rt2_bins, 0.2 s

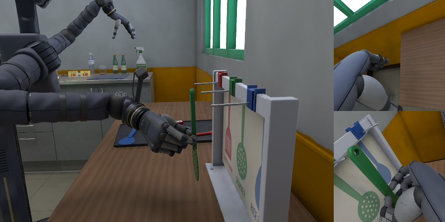R 360 -734 173, 83 -41 -37, -44 -90 0, 5, tips 18 32 106, 18 61 108, 7 44 68, -10 42 60, -21 40 55. L 527 308 438, 0 0 -100, -100 0 0, 96, tips 15 12 123, 21 -106 124, 4 -106 125, -13 -107 122, -28 -104 102. Base. Camera 59 -1209 377, 42 87 -24, 90 -44 -3

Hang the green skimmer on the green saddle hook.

0 129 128 128 128 127 127 249 128 128 128 128 128 128 128 128 128 128 128 128 128 128 128 128 128 128 128 128 128 0 128 128 128 128 128 128 128 128 128 128 128 128 128 128 128 128 128 128
